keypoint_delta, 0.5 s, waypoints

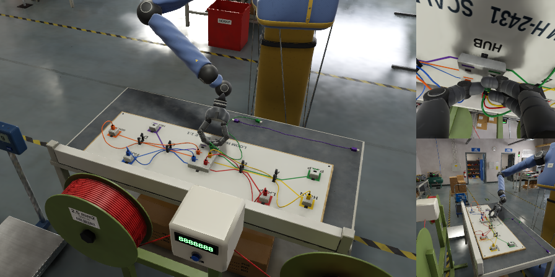R 10 1111 1271, -21 76 -61, 97 9 -23, 0, tips 0 -14 161, 15 1 157, -15 16 162. Base. Camera 1184, 0 64 76, 100 0 0

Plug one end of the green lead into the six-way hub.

R503497496501505505501505505t500508495i500500501m500483490 B500500500
